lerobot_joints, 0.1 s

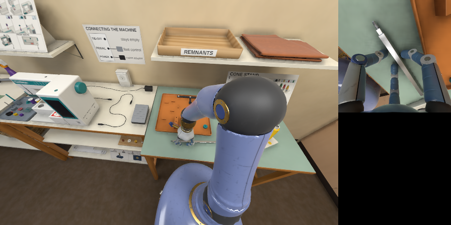R joints -29 13 -9 137 4 31 72, 345 108 815, -1 0 -100, 57 -82 0, 32, tips 0 -24 147, 20 12 146, -21 12 147. Torso joints 449. Base. Camera 17 160 1469, 64 7 -77, 11 -99 0
{"j1.pos": -29.2, "j2.pos": 13.5, "j3.pos": -9.2, "j4.pos": 136.6, "j5.pos": 4.4, "j6.pos": 30.6, "j7.pos": 71.5, "grip.pos": 22, "thumb_x.pos": 0.0, "thumb_y.pos": -24.3, "thumb_z.pos": 147.0, "index_x.pos": 19.9, "index_y.pos": 12.1, "index_z.pos": 146.2, "middle_x.pos": -21.0, "middle_y.pos": 11.7, "middle_z.pos": 146.7, "t1.pos": 448.9, "forward.pos": 0.0, "left.pos": 0.0, "turn_left.pos": 0.0}

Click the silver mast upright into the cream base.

{"j1.pos": -29.2, "j2.pos": 13.4, "j3.pos": -9.2, "j4.pos": 136.7, "j5.pos": 4.3, "j6.pos": 30.6, "j7.pos": 71.5, "grip.pos": 17, "thumb_x.pos": 0.0, "thumb_y.pos": -21.3, "thumb_z.pos": 147.0, "index_x.pos": 11.9, "index_y.pos": 7.1, "index_z.pos": 145.7, "middle_x.pos": -18.0, "middle_y.pos": 10.8, "middle_z.pos": 146.7, "t1.pos": 448.9, "forward.pos": -0.2, "left.pos": -0.1, "turn_left.pos": 0.0}
